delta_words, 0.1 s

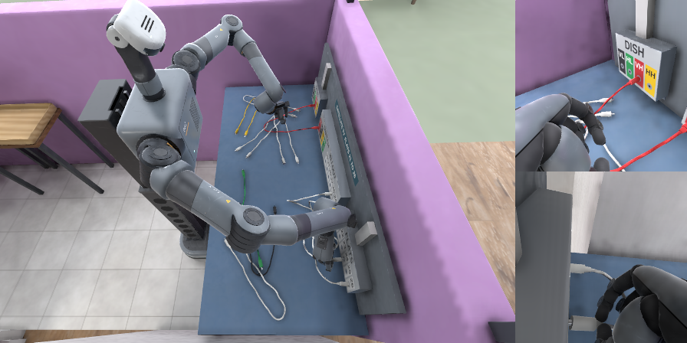R 235 927 184, 34 93 -15, -46 2 -89, 0, tips 16 39 107, 25 55 109, 6 45 63, -14 43 56. L 102 847 832, 39 91 -13, -11 -9 -99, 6, tips 18 -31 107, 25 -62 109, 6 -44 75, -13 -40 67. Base. Camera 984, -3 85 53, 100 4 0

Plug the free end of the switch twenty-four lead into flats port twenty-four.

R right 4 tipaway 0t502506497i499494497m500500500r500499501 L right 0t500500500i500500500m500500500r500500500 B500500500
